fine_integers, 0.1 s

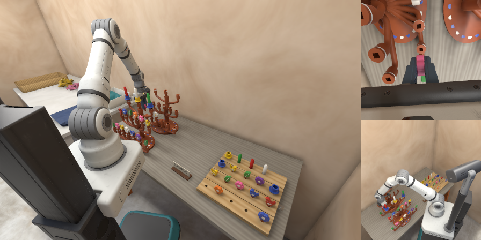R 615 67 153, 1 -1 -100, -89 46 -1, 12. Base. Camera -350 -426 667, 82 20 -53, 19 -98 -8
61459,6683,15265,-16320,26814,-118,1237,0,0,0

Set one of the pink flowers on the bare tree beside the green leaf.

61367,6584,14690,-16324,26814,-119,36,-4,0,3
